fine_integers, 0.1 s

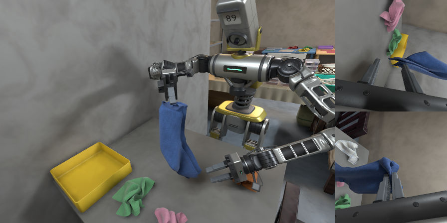R 584 -4 415, 65 68 -34, 25 23 94, 6. L 522 115 108, 63 -70 -34, 24 -24 94, 50. Base. Camera 943 330 637, -63 -63 -45, -68 73 -8
58388,-440,41465,8725,21080,14906,602,52151,11477,10846,18112,7096,4798,4966,0,0,0

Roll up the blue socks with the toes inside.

58445,-350,42457,8648,20881,15027,549,52182,11473,10864,19800,2840,7901,4966,0,5,1
